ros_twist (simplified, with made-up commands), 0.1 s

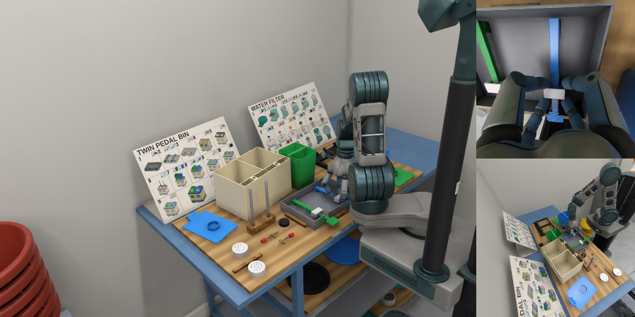R 385 -10 48, -2 13 -99, -70 -71 -8, 39, tips 0 -29 156, 29 0 156, 0 29 156, -29 0 156. Base. Camera -431 1003 926, 72 -50 -48, -61 -79 -10

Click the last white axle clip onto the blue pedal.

twist: {linear: {x: 0.006, y: 0.009, z: 0.140}, angular: {x: 0.00, y: 0.00, z: 0.00}}
gripper: {position: 0.039}
thumb: {thumb_x: 0.000, thumb_y: 0.000, thumb_z: 0.000}
index: {index_x: 0.000, index_y: 0.000, index_z: 0.000}
middle: {middle_x: 0.000, middle_y: 0.000, middle_z: 0.000}
ring: {ring_x: 0.000, ring_y: 0.000, ring_z: 0.000}
cmd_vel: {linear: {x: 0.000, y: 0.000}, angular: {z: 0.00}}
